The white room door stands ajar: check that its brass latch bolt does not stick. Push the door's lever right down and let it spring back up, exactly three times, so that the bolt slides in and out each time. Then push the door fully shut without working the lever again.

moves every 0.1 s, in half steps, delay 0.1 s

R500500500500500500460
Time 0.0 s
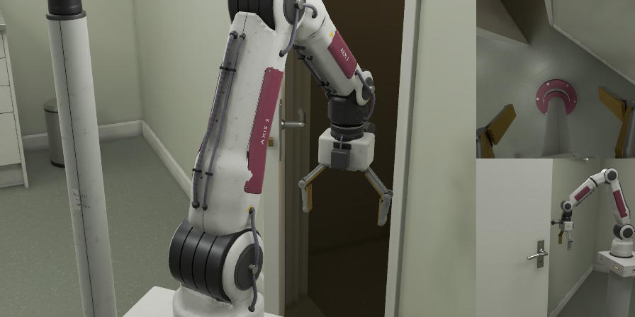C523 R550669578500600500592500461144

R490494507503500500460
R474484521505498496460
R451468541509494494500
R431458558513492493460
R421450570517492491460
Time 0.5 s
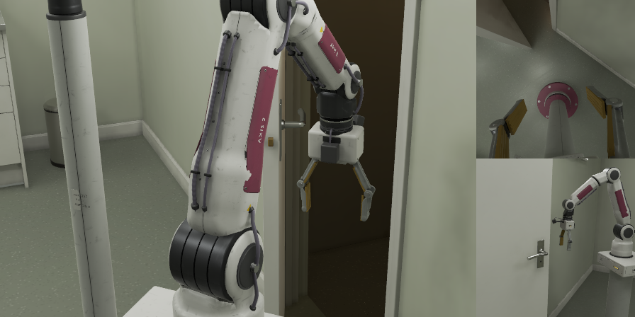C523 R545665582503600504593499463103

R418448578519492492460
R420448582519490492460
R420450585519490492460
R422450589519490492460
R423452590519492492460
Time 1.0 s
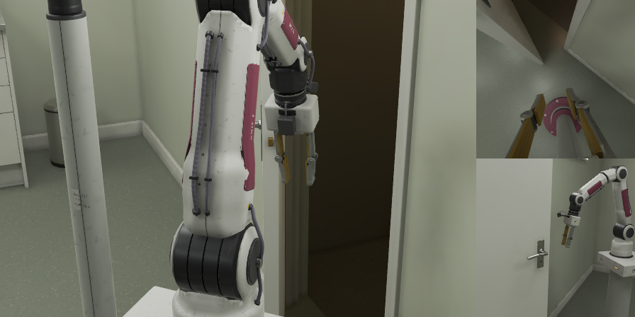C523 R526653601510598518595496469029

R425452591519492492484
R427454592520490490500
R428454594520490490500
R430454595520490490500
R432456599519490492500
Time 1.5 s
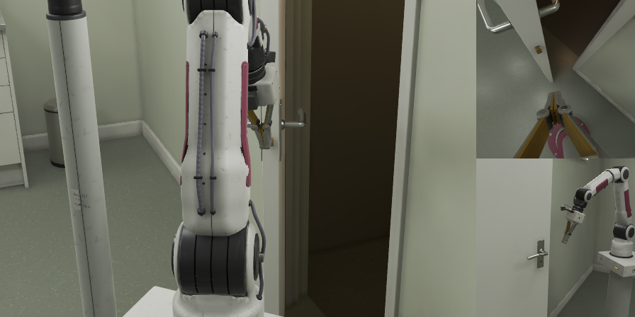C523 R508641625517592534597491476000

R435458601519490492500
R438460604519492492500
R440460605520492490500
R446464600519492492500
R455470589516492492500
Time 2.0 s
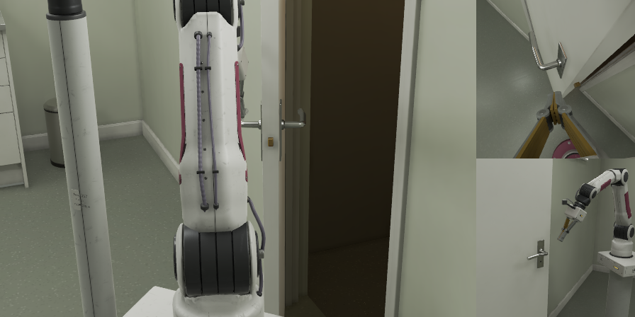C523 R494631649521585548597487481000

R467478573515492494500
R478484559512494494500
R486490537
R494496518504498498500
hold
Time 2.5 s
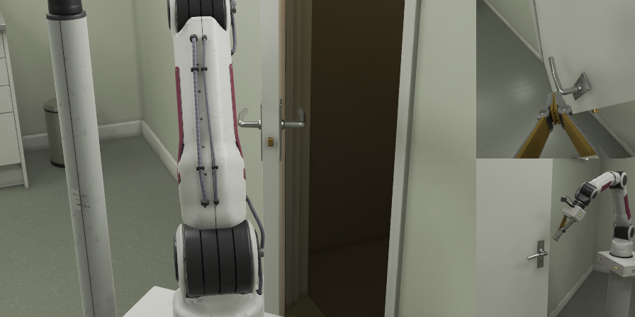C523 R489628661522581554597484483000

hold
R502500501
R502500514
R504500531
R507504553
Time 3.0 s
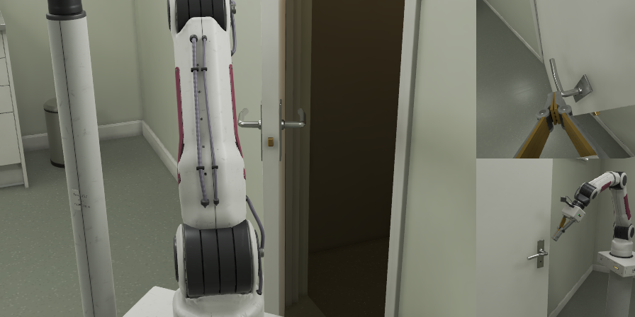C523 R489628663522580555597484484000

R512508570
R518514579
R523518578
R525528572
R524538564
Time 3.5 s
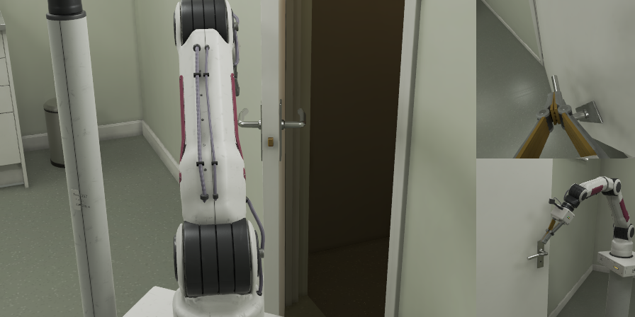C523 R493631680522581554597484484000

R519550547
R514556531
R506564515
R501572506
R499574492
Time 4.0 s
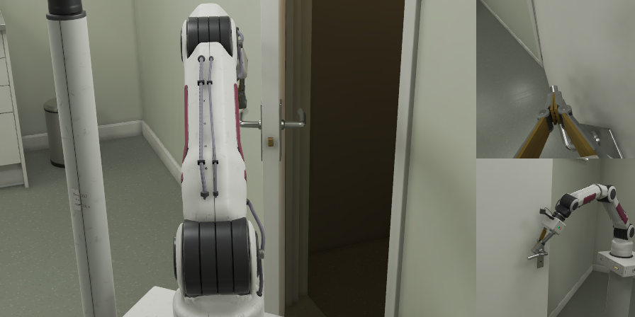C523 R496643687522581555597484484000

R498572483
R498558476
R497542478
R498522483
hold
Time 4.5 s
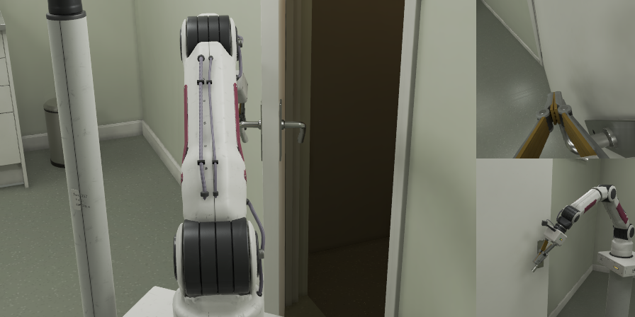C523 R496656684522580556597484484000

R499508492
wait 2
R500494500
R501480508
R501452518
R501432518
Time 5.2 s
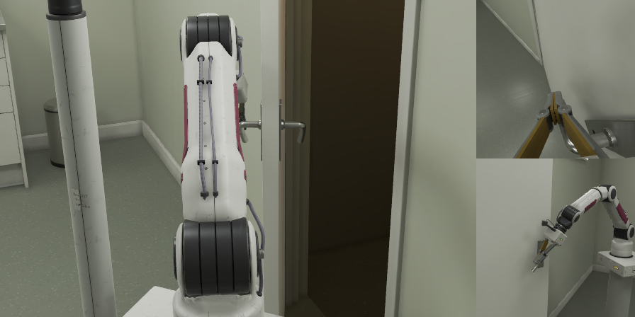C523 R496654685522580556597484484000

R500422510
R500426500
R499442494
R499466494
R500498500
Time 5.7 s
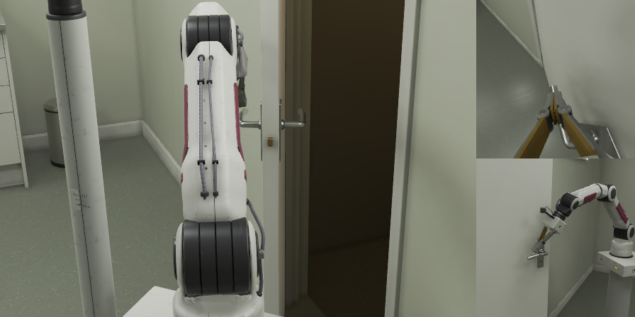C523 R496639687522580555597484484000

R501526506
R502552507
R500568503
R499572492
R499572482
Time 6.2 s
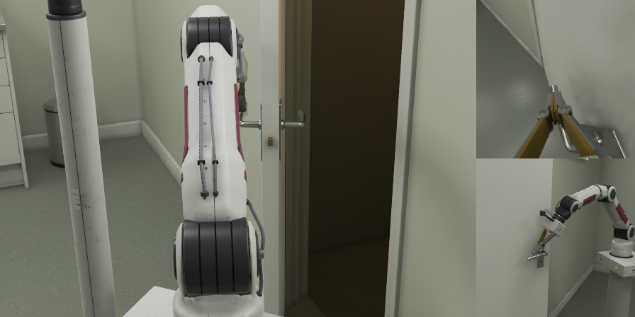C523 R496647687522580555597484484000

R498558476
R498540476
R498522483
hold
hold
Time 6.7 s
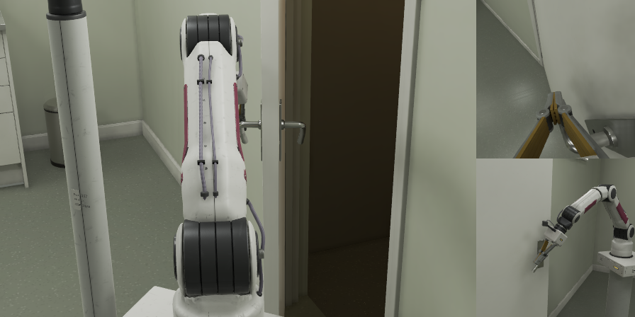C523 R496656684522579557597484484000

hold
R500496500
R501480508
R501452518
R503430520
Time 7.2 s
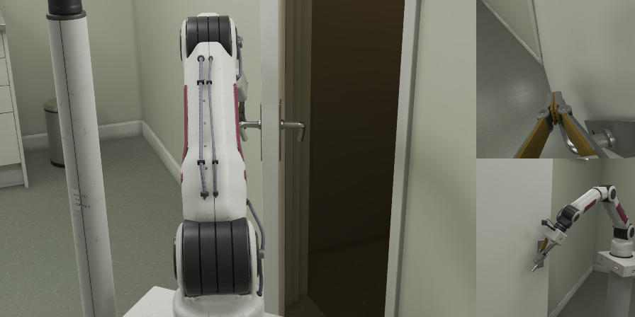C523 R496654685522580555597484484000

R501422511
R502424501
R501442496
R499466494
R500500500
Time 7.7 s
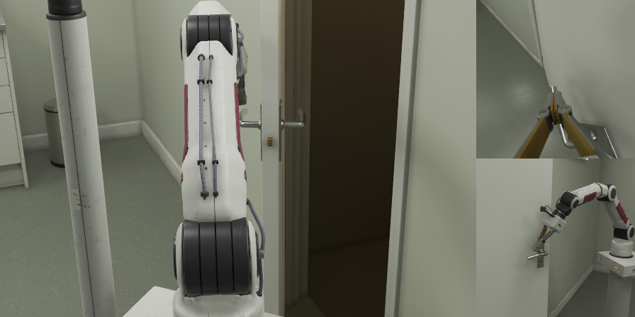C523 R496638687522581555597484484000

R501526506
R500552507
R500568503
R499572492
R499572482
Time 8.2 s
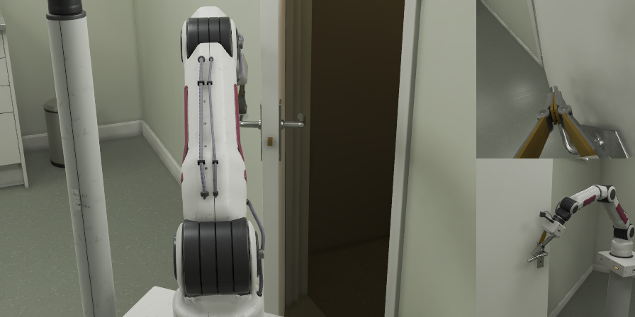C523 R496648687522580555597484484000

R498556476
R498540476
R498522483
hold
hold
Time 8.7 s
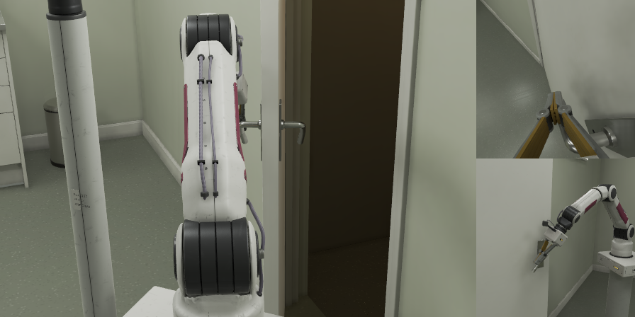C523 R496656684522579557597484484000

hold
R502496501
R503480510
R502452517
R503430520
R501422511
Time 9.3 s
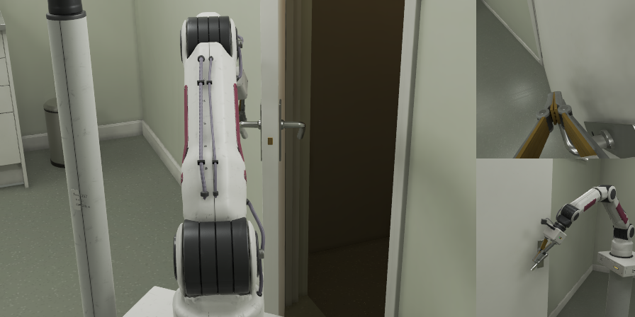C523 R496650686522580555597484484000

R503422500
R510424487505506494500
R520428477511510486500
R531442466513514480500
R543454457513516480500
